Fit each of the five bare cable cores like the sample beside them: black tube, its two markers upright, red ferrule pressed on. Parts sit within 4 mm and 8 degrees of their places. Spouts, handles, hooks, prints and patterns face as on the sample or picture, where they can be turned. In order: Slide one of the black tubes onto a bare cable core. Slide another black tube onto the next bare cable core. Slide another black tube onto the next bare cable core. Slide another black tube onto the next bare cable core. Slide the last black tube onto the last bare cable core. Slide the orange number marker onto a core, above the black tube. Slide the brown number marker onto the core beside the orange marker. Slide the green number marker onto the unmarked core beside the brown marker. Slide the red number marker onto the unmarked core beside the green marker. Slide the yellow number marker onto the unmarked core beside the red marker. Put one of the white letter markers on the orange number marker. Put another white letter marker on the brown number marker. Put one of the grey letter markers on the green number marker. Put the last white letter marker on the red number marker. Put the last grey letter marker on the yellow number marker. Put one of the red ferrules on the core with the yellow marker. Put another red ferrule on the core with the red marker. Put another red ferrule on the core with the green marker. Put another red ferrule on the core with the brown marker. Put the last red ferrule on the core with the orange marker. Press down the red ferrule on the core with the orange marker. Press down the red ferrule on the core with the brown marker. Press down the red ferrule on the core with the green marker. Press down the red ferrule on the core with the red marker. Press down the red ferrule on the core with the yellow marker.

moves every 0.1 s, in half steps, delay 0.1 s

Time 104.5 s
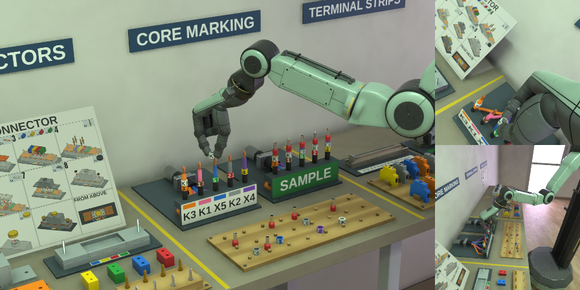C522 R489658644498600496422501563000t519543648i521571650m508554576r487551568e593617592

R471508502
R488506503
hold
hold
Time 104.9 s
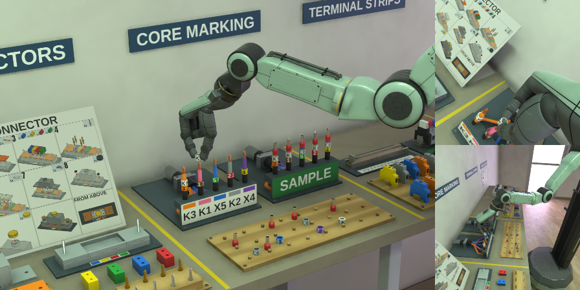C522 R482660645497600496422500562000t519543648i521571650m508554576r487551568e587613594

hold
hold
hold
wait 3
R503508501500498500500
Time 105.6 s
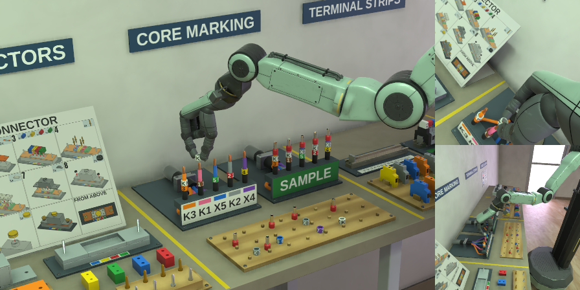C522 R483660645497600497422500562000t519543648i521571650m508554576r487551568e588613594

R503518501
R502530499501498502500
R500540500
R502546499504500502500
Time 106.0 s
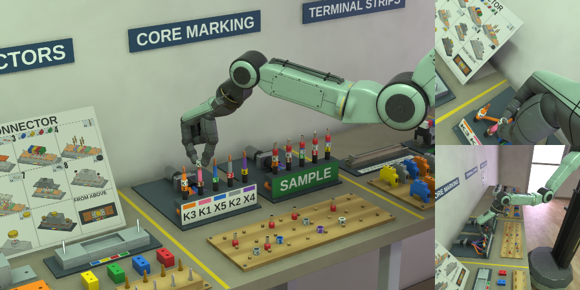C522 R483665645496600497421499561000t519543648i521571650m508554576r487551568e589614594

R502546499506500506500
R502540496
R502528499502500503500
hold
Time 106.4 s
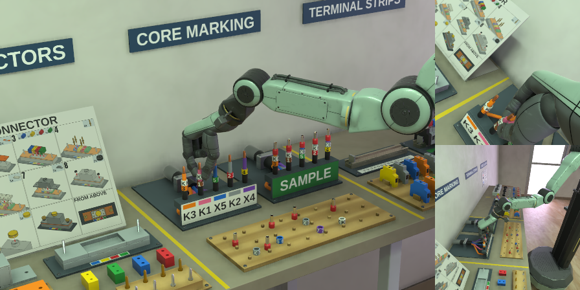C522 R483673645493600500421495561000t519543648i521570650m508554576r487551568e591616593

hold
Rt503514495i502487496r500501500
hold
Rt502511496i501490497
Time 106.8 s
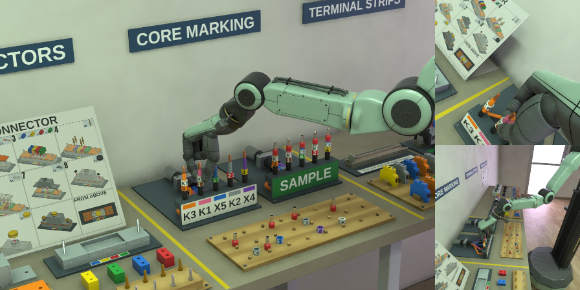C522 R483674645493600500421494561000t520543648i521570650m508554576r487551568e591616592

Rt501504499i501497499r500499500
R500502500t500500501i500500499r500499500
Rt500499501i500501500
R500500500t500499500
R500490500t500499499i500501500
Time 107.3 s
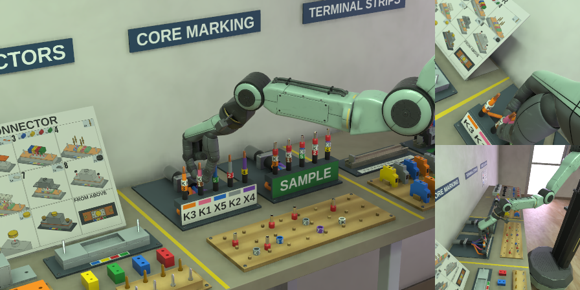C522 R483674645493600500421494561003t519541649i521572650m508554576r487551568e591616592

R502476499t500497499i499502499
R502454499t500493500i499506500m500499503r500499503
R502440499t500494500m500497505r500499506
R509444485i499503501m500499509r500499508
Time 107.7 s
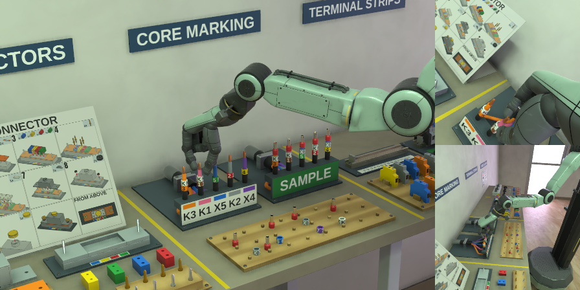C522 R483666645492600500421494561009t519536648i521576650m508553578r487550569e591616592

R524460466499500498500t500499500m500501506r500499507
R539484442m500500504r500499506
R550504421498500497500m500500503
R558522412m500500503
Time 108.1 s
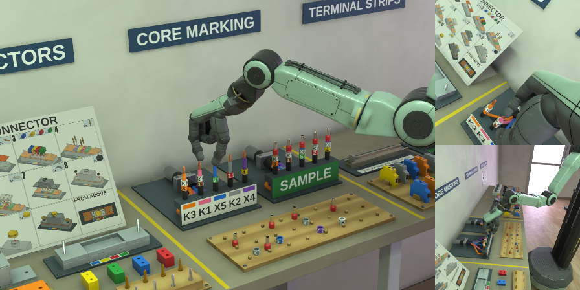C522 R489660635493600500421494561012t519534648i520578650m508552585r487549578e596620588

R558530412498498497500m500500503r500500501
R557540414m500500503
R555548418498498497500
R553558419497500495500
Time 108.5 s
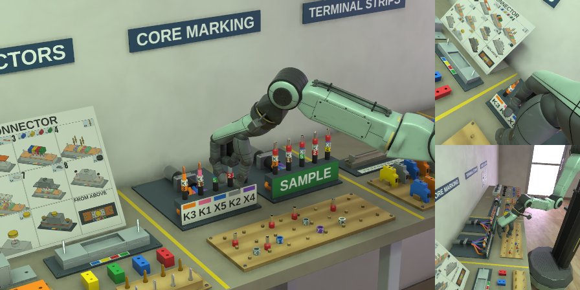C522 R502667616495600499421496561012t519534648i520578650m508552589r487549579e610629577

R549564424
R542574436496498498500
R535580447
R522578467
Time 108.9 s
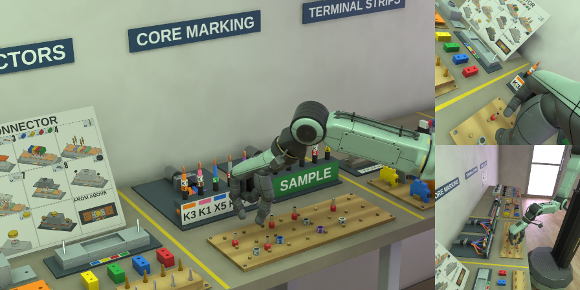C522 R512682601497600497420499560012t519534648i520578650m508552589r487549579e624634570

R509570487499500498500
R503552498
R500530500
R500512500
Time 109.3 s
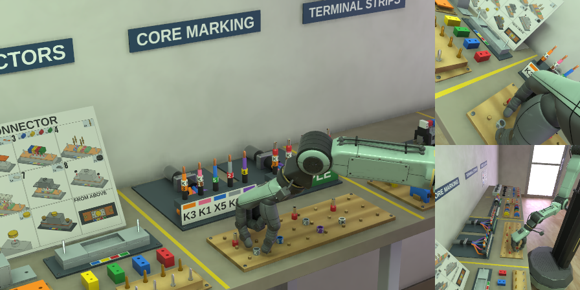C522 R514695598498600497420500560012t519534648i520578650m508552589r487549579e627635569

hold
R502500499
hold
hold
hold
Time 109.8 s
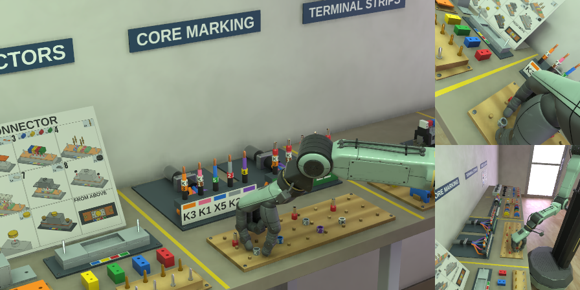C522 R515696598497600497420500560012t519534648i520578650m508552589r487549579e627635569

hold
R497500499i500501499
hold
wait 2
Ri500500501
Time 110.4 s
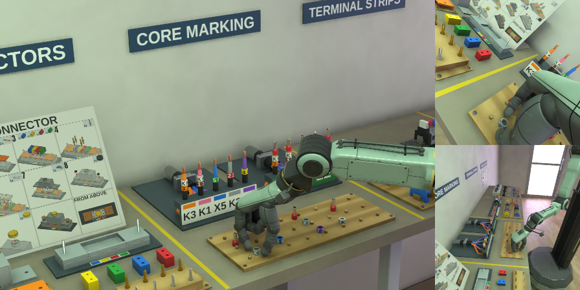C522 R514696597498600497420500560012t519534648i521579649m508552589r487549579e627635569

Rt500503501i500499501
R502502499t500506500i500496500
Rt500506500i500494500
Rt500506500
Ri500495500
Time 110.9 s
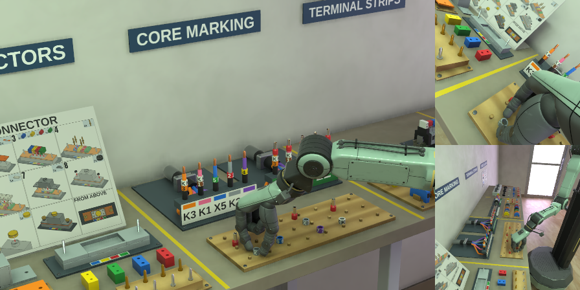C522 R514696597497600497420500560005t519539649i521575650m508552589r487549579e627635569

Rt500504500i501494500
R501496502t501504498i501493498m500500499
R501488502t501510496i502488496m500500497r500500497
R498468501t502515494i503485494m500499496
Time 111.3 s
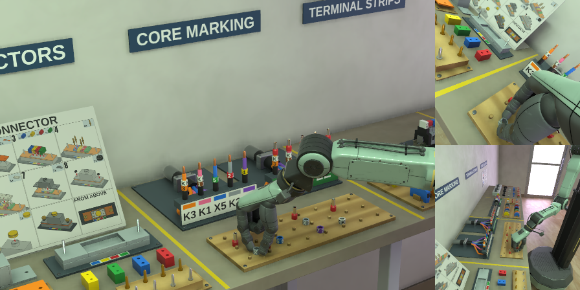C522 R515695598497600497420500560001t519541649i521571650m508552589r487549579e627635569

R498444501t502515495i502487495m500500496r500500496
R495424510m500500496r500500497
R490410525m500500496r500500497
R483408541i502487496m500500496r500500497
